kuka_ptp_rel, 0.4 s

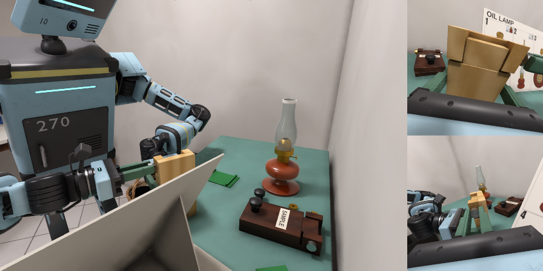R joints 74 32 -67 100 131 -17 108, 515 51 1021, 24 97 0, 97 -24 0, 18. L joints 73 43 -85 121 -30 -65 -88, 544 117 956, 97 -23 -11, -23 -97 1, 100. Torso joints 447. Base. Camera 983 -201 1283, -68 65 -33, 70 72 -1

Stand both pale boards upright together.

R: PTP_REL {A1 0.45, A2 -1.15, A3 -0.57, A4 -0.85, A5 -0.37, A6 0.48, A7 0.25}
R: GRIP(0.0)
L: GRIP(89.9)
